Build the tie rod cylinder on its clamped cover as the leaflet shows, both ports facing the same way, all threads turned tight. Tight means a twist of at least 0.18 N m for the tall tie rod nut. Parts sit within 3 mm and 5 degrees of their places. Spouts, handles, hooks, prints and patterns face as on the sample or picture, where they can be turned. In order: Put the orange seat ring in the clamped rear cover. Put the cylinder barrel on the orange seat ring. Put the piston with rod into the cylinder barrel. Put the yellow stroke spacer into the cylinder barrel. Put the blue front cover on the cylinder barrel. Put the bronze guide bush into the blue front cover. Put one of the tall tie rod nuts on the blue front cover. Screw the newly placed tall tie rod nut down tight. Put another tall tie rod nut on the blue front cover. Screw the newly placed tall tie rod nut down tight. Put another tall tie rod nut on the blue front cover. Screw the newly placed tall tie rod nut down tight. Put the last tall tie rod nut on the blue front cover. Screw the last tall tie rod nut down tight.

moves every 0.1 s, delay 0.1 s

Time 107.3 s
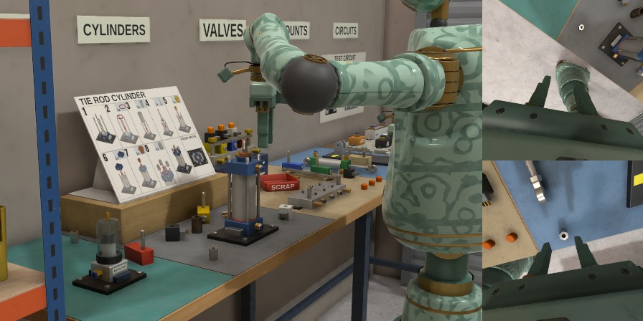C511 R634612820500600500559500581044e645526754 L509558585500600500522500598044e524520516

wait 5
R500500500
hold
hold
hold
R500504501500499500494
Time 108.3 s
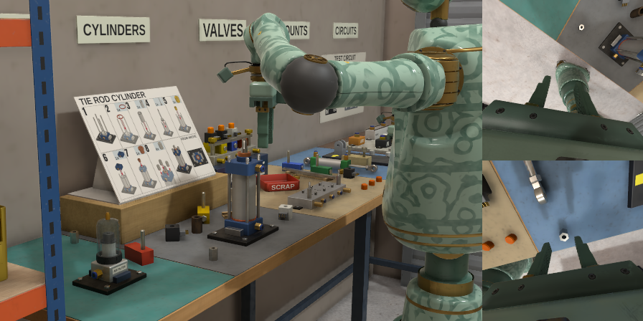C511 R634612820500600500559500581044e645527755 L509558585500600500522500598044e524520516

R500509502500498500488
R500513502500498500500
R501515502500498500500
R500513502
R500510501
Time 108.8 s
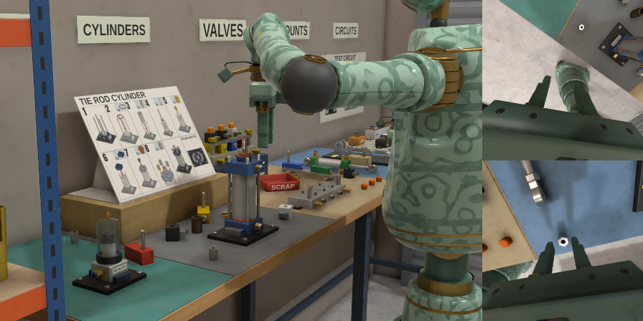C511 R634617821500600500557500582032e640532755 L509558585500600500522500598044e524520516

R501505500
hold
hold
hold
R500500500500500500468
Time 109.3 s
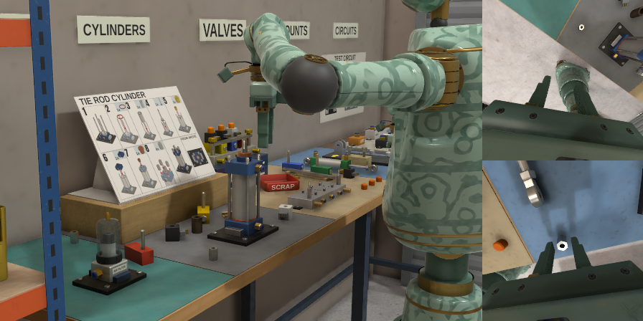C511 R634620821500600500556500583032e638535755 L510558585500600500522500598044e524520516

hold
hold
hold
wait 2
R500492499
R500484499500497500500
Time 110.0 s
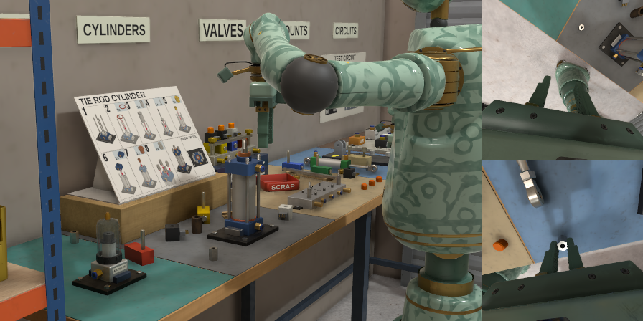C511 R634620821500600500556500583017e638535755 L509558585500600500522500598044e524520516

R500471500500489500500
R498462497499481501500
R492461488499474501500
R484467477500470500500
R475475467500468500500
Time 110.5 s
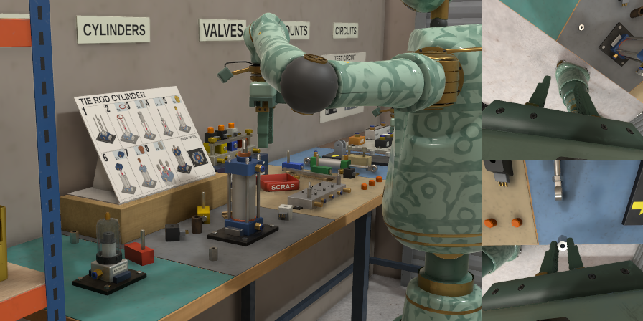C511 R632604818499600500529500596017e648523754 L510558585500600500522500598044e524520516

R469482460499467500500
R466487456499467500500
R466488455499468500500
R466489454498469501500
R466489454498469501500e508496495
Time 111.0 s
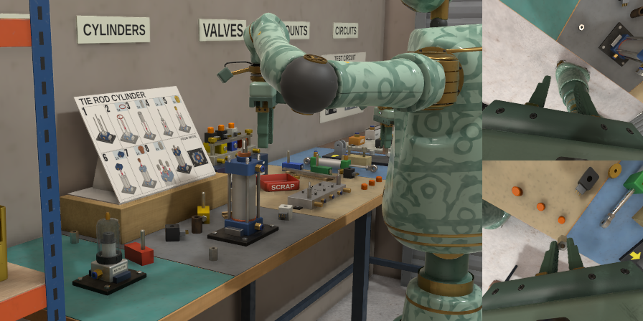C511 R616595797500600501471499596017e661512748 L509558585500600500522500598044e524520516

R466490455499469500500e504501498
R467489456499469500500
R466490455499469500500
R466489455498469500500
R466489455498468500500
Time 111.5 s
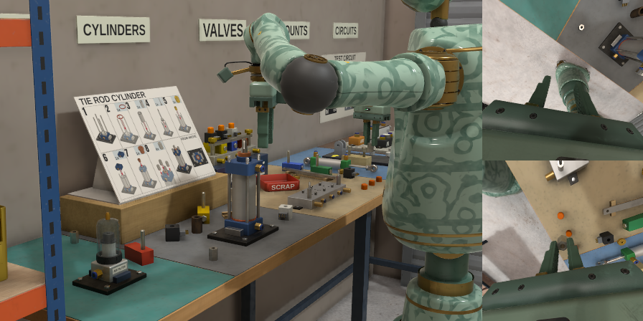C511 R599589773500600501424500565017e662511747 L510558585500600500522500598044e524520516

R467489455499469500500
R467490455499469500500
R466489456499469500500
R466489456499469500500
R467489456499469500500
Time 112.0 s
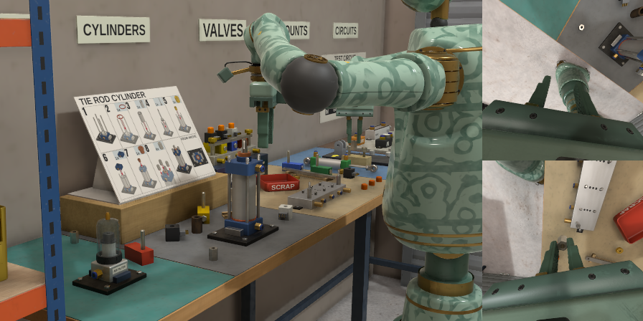C511 R581583750501600500401501513017e654515751 L510558585500600500522500598044e524520516

R467489456499469500500
R467488456500469501500
R466488456500469501500e449520507
R467489456499469500500
R467488456499469500500
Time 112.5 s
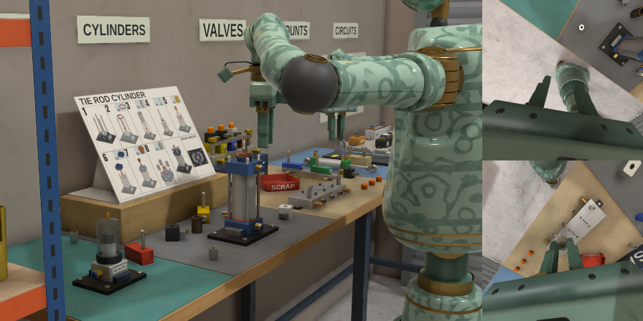C511 R564577727500600501410501457017e632527757 L510558585500600500522500598044e524520516

R467489456499469500500
R467488456500469500500
R467489456500469500500
R467488456500469501500
R467488456499469501500
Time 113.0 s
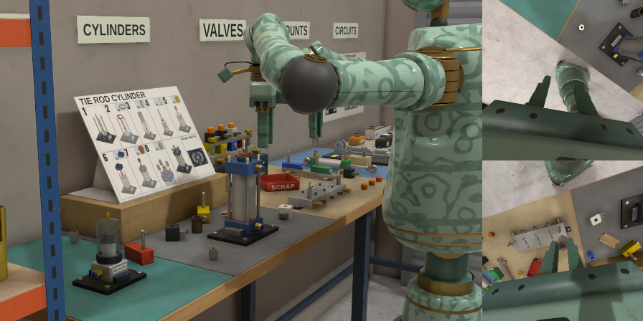C511 R546572704501600501447501415017e600533753 L509558585500600500522500598044e524520516

R467488456499469501500
R467489456499469501500
R467489456499469501500
R468489457499469500500e458495464
R467488457500469501500e461491461
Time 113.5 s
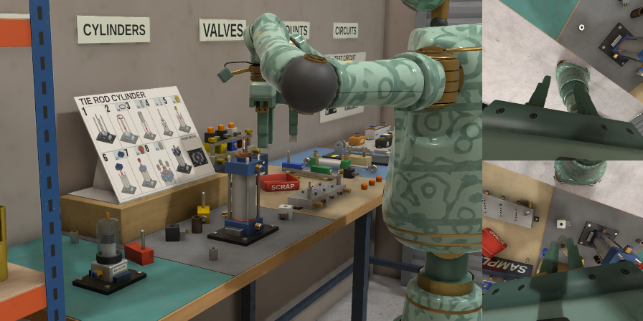C511 R529566680500600500502500400017e573532737 L509558585500600500522500598044e524520516

R467488457500469501500e465490459
R467488457499470501500e469490458
R469490459499471501500e473494457
R474496466499473501500e480500463
R480503474499476501500e487503472
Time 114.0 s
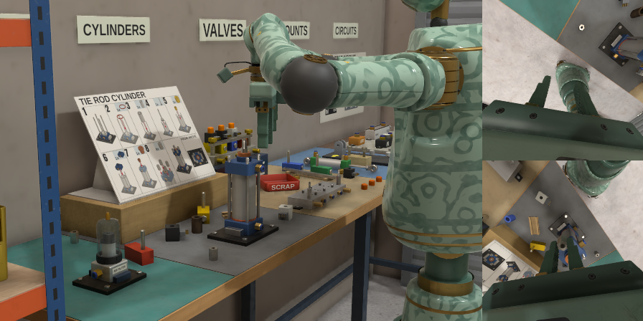C511 R512560658500600501554501416017e555527715 L509558585500600500522500598044e524520516

R488510486499481501500e494509484
R495513495499487501500
R499510500499493500500
hold
hold
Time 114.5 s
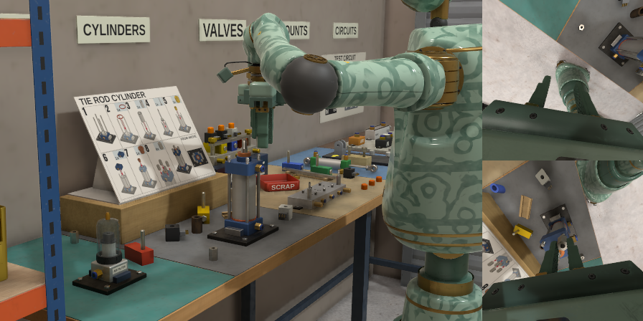C511 R508565653500600500574500433017e551531706 L509558585500600500522500598044e524520516

hold
hold
hold
R501499500
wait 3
R500501499500500501500
R499503498501500501500
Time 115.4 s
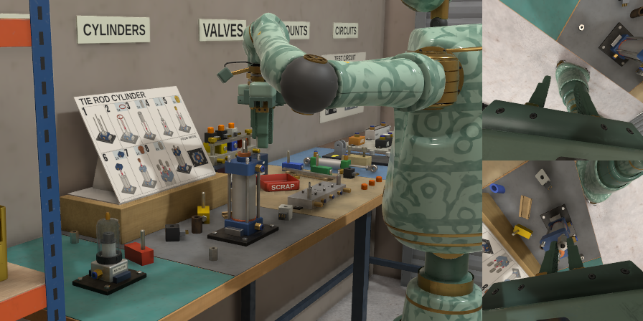C511 R508565653500600500574500432017e551531707 L509558585500600500522500598044e524520516

R499505498
R499506499
R500507500
R501507500
R501508500
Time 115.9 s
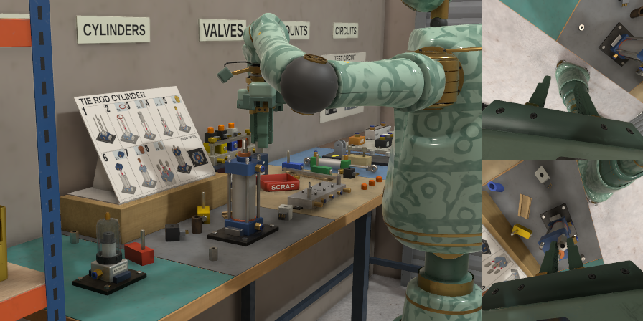C511 R507568652499600501574501432017e551533706 L509558585500600500522500598044e524520516

R501507500
R501508500
R501507500
R501504500
hold
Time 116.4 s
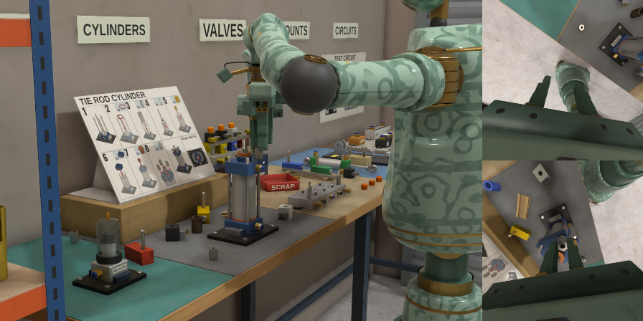C511 R507571652499600501574502432017e552537705 L509558585500600500522500598044e524520516

hold
hold
R501502500500523500500
R501502500500546500500
R501502501500556500500
R501502501500557500500e500485505
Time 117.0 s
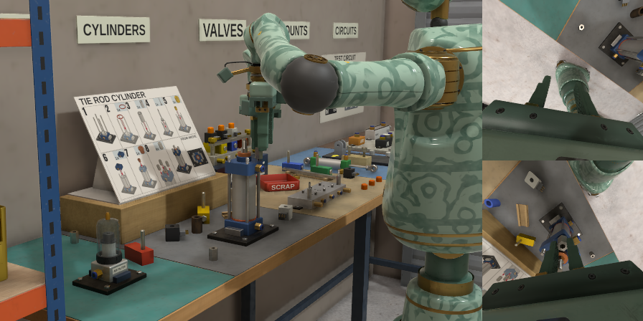C511 R507571652499600501549501413017e552533706 L510558585500600500522500598044e524520516

R501502501500557500500
R501501501500557500500
R501501501500557500500
R501501501500557500500
R501501501500557500500
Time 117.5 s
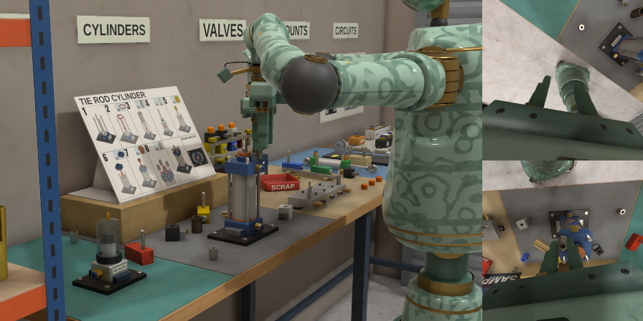C511 R507571652499600500452500412017e552524709 L509558585500600500522500598044e524520516

R501501501500557500500
R501501501500557500500
R501501502500558500500
R501501502500557500500
R501501502500557500500
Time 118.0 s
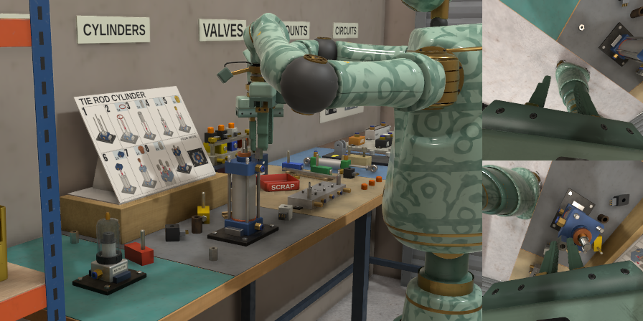C511 R507571651499600500400499495017e552514709 L509558585500600500522500598044e524520516

R501500502500557500500
R501500502500557500500
R502500502500557500500
R502500502500558500500
R502500502500557500500
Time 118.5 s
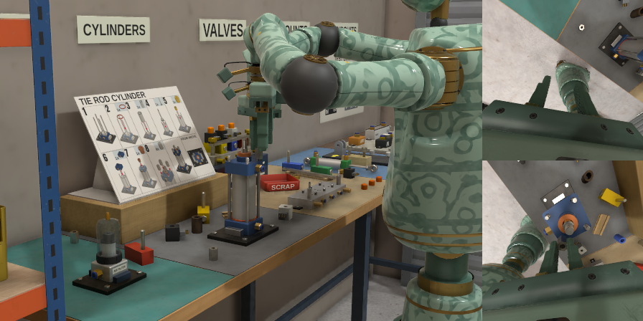C511 R507571651499600500444499583017e553504707 L509558585500600500522500598044e524520516

R502500501500557500500
R502500501500557500500
R502500501500557500500
R502499501500557500500
R502499501500554500500e502490494
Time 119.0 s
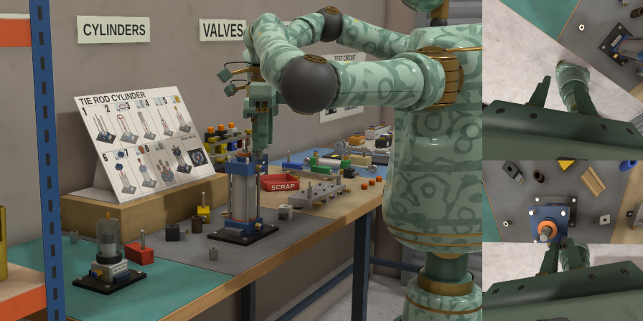C511 R507572652499600500541500591017e555494702 L509558585500600500522500598044e524520516

R502499501500535500500
hold
hold
hold
R501499501500501500510
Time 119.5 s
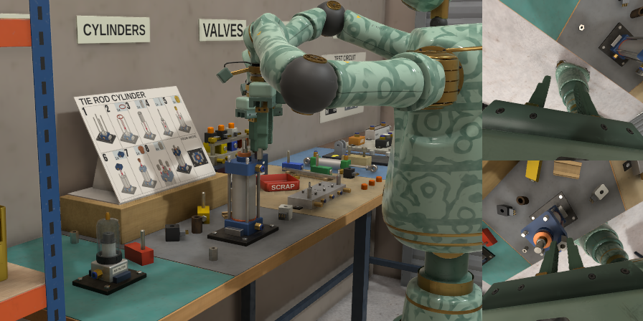C511 R507572652499600501580500560017e555491700 L509558585500600500522500598044e524520516

R501499501500501500508
hold
hold
R501499500500488500500
R501499500500466500500
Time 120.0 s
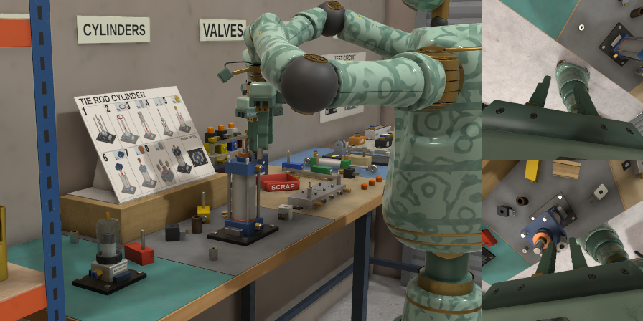C511 R507571652499600501580500560025e555491700 L509558585500600500522500598044e524520516

R501499500500450500500
R501499500500445500500
R500499500501445500500
R501499500501445500500
R501499500501445499500
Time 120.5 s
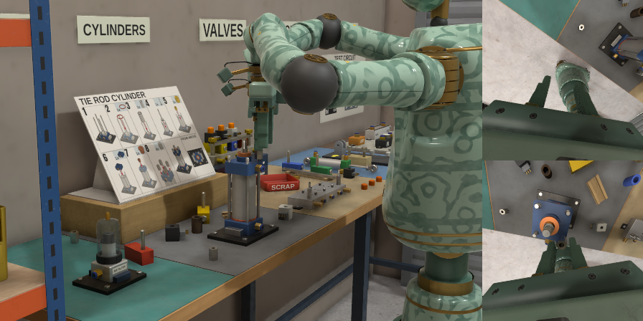C511 R507571652498600501502499600025e554500705 L509558585500600500522500598044e524520516

R501500500500445499500
R500500500500445500500
R500500500500444500500
R501500500501444500500
R501500499501445500500
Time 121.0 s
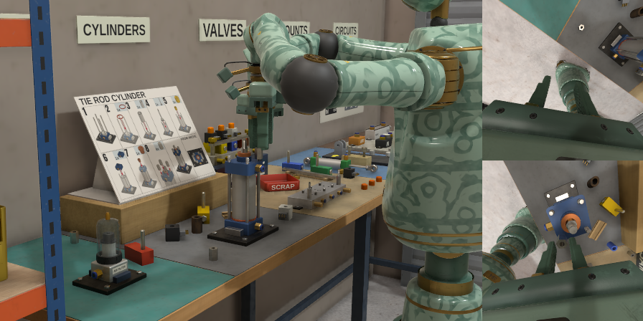C511 R507571652499600500416499555025e553510709 L509558585500600500522500598044e524520516

R501499499501445500500
R500499500500445499500
R500500500500444499500
R501500500501445500500
R501500500501445501500
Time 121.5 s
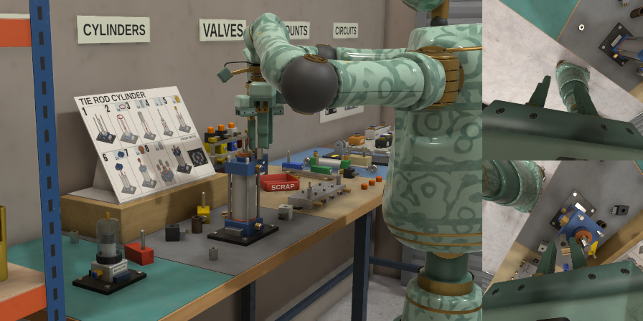C511 R507571652499600500409500459025e552520709 L509558585500600500522500598044e524520516

R501499500500445500500
R501499500500444499500
R500500499500445500500
R500500499500445500500
R501500500501445500500e500520494
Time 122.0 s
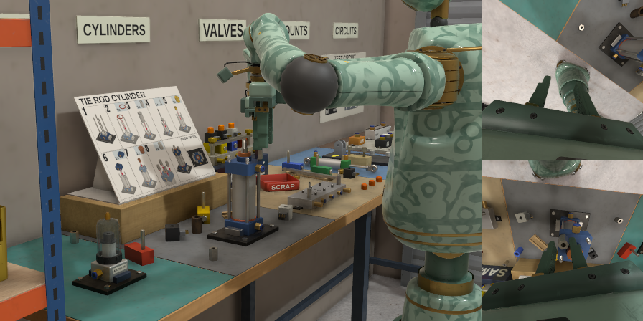C511 R507571652499600500486500401025e552529708 L509558585500600500522500598044e524520516

R501501500501445500500
R500502500500444500500
R500500500500444500500e501511496
R501500500501445500500e500504498
R501500500501457500500
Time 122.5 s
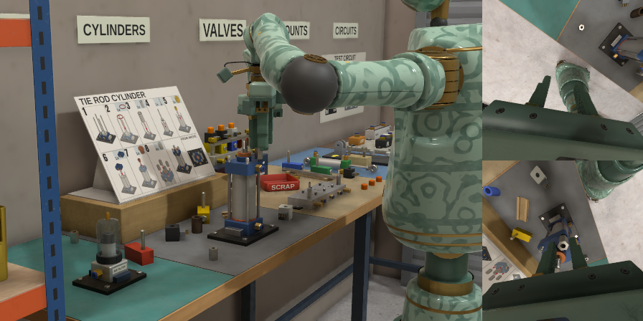C511 R507571652498600501576502435025e552538705 L509558585500600500522500598044e524520516

R501500500500478499500
hold
hold
R500500500500500501482
hold
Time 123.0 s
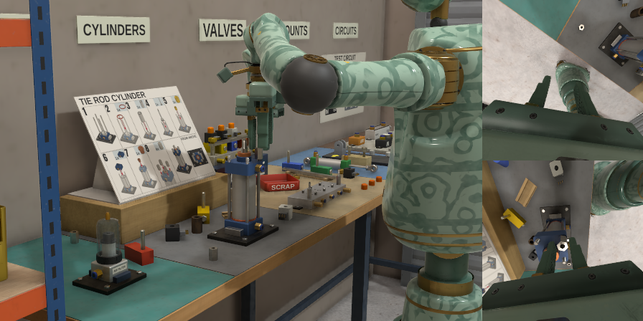C511 R507571652499600501592501460022e552539704 L509558585500600500522500598044e524520516

hold
hold
R501500500500513500500
R501500500500534500500
R501500500500549500500
R501500500500555500500
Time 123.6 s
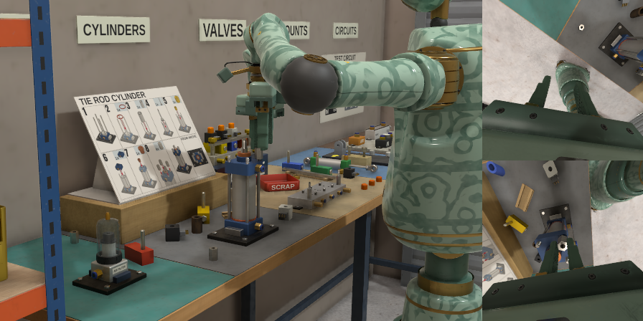C511 R507571652498600501581502441017e552537706 L509558585500600500522500598044e524520516

R500500500500555500500
R500500500500555500500
R500500501500556500500
R500500501500556500500
R500500501500555501500
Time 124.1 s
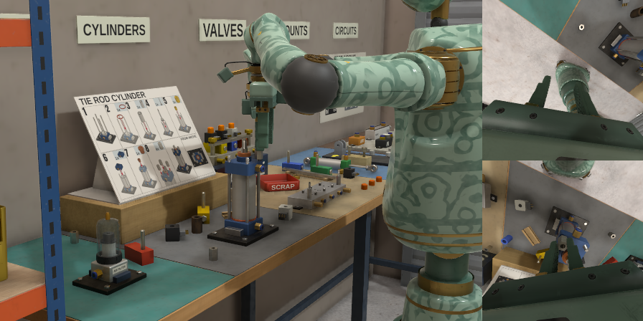C511 R508571652499600500494500400017e552526708 L510558585500600500522500598044e524520516

R500500502500555501500
R500499502500555500500
R500499502500556500500
R500499503500555500500
R501499503500555500500
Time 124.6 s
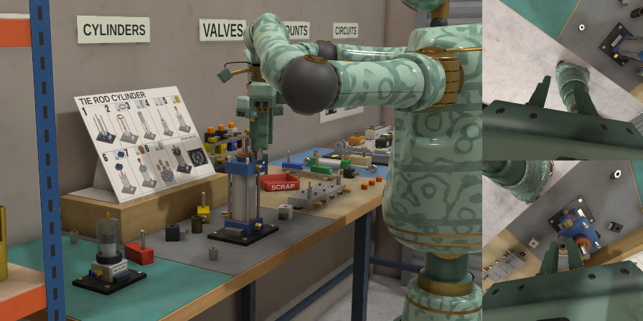C511 R507571651499600500413499451017e552516709 L509558585500600500522500598044e524520516

R501499503501556500500
R501499503501556500500
R501499503501555500500
R502499503501555500500
R502499503500555500500
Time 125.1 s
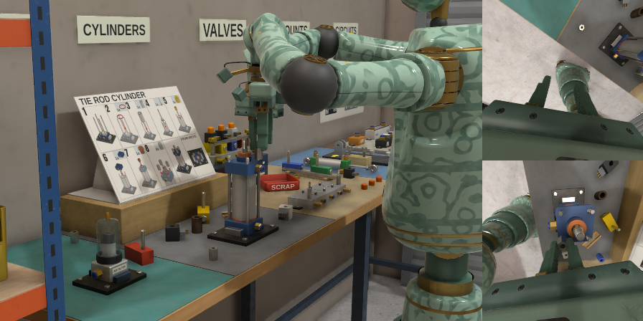C511 R507571651499600500412499548017e553506707 L509558585500600500522500598044e524520516

R502499503500555500500
R503499503500555500500
R503499502500556500500
R503499502500555499500
R503499502500555499500
